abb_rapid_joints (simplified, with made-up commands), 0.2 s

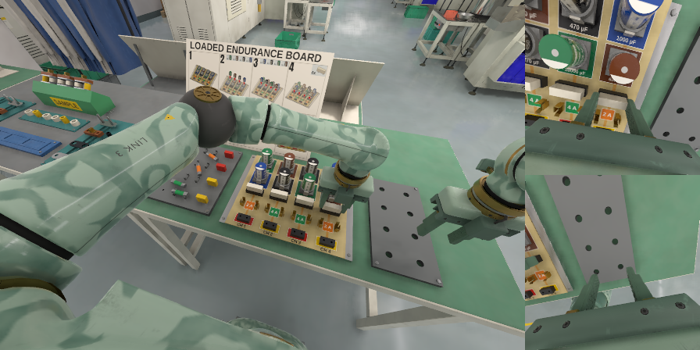R joints 81 62 -76 119 120 -114 94, 418 -284 102, 0 0 -100, 0 -100 0, 49. L joints 94 -5 -104 72 118 -91 104, 467 -79 39, 0 0 -100, 0 -100 0, 47. Torso joints 323. Base. Head 17 50. Camera 146 22 494, 62 19 -76, 29 -96 0
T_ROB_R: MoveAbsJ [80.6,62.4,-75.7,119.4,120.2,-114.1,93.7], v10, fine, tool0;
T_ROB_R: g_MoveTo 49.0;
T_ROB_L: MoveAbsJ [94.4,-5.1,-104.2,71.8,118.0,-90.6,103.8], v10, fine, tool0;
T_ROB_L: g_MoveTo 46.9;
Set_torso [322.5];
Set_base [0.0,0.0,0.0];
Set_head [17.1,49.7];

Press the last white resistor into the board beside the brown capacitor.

T_ROB_R: MoveAbsJ [80.7,62.4,-75.7,119.5,120.3,-114.1,93.8], v10, fine, tool0;
T_ROB_L: MoveAbsJ [94.6,-5.1,-104.2,71.8,118.5,-91.1,103.9], v10, fine, tool0;
T_ROB_L: g_MoveTo 37.0;
Set_base [0.0,-0.2,0.0];
